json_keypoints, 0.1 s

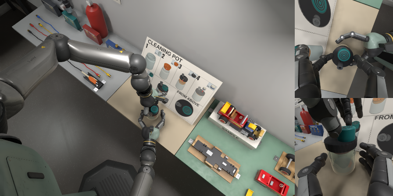R 525 195 41, 62 77 -11, 78 -63 0, 85, tips 0 -54 145, 23 48 147, 0 49 147, -23 49 147. L 530 195 121, 12 -20 -97, -86 -51 0, 50, tips 0 35 145, 23 -93 137, 0 -33 146, -23 -92 138. Camera 346 -81 999, 20 35 -92, 84 -54 -3
{"right": {"points": [450.1, 102.2, 54.3, 484.3, 227.9, 41.2, 565.9, 162.1, 41.6], "thumb": [0.0, -53.5, 145.0], "index": [23.0, 48.2, 146.8], "middle": [0.0, 49.0, 147.0], "ring": [-23.0, 48.7, 147.0]}, "left": {"points": [515.0, 219.5, 237.9, 499.8, 177.0, 121.3, 560.2, 212.8, 121.5], "thumb": [0.0, 34.7, 144.5], "index": [23.0, -93.1, 137.0], "middle": [0.0, -33.2, 146.0], "ring": [-23.0, -91.7, 137.8]}}

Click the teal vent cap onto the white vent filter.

{"right": {"points": [441.2, 91.0, 56.2, 473.8, 218.0, 43.0, 558.6, 149.5, 43.5], "thumb": [0.0, -54.3, 144.9], "index": [23.0, 51.7, 146.6], "middle": [0.0, 52.2, 146.9], "ring": [-23.0, 51.7, 146.8]}, "left": {"points": [510.2, 243.9, 262.7, 496.5, 195.2, 147.9, 559.6, 232.6, 147.9], "thumb": [0.0, 36.2, 144.5], "index": [23.0, -101.5, 130.6], "middle": [0.0, -35.1, 146.0], "ring": [-23.0, -101.4, 129.9]}}
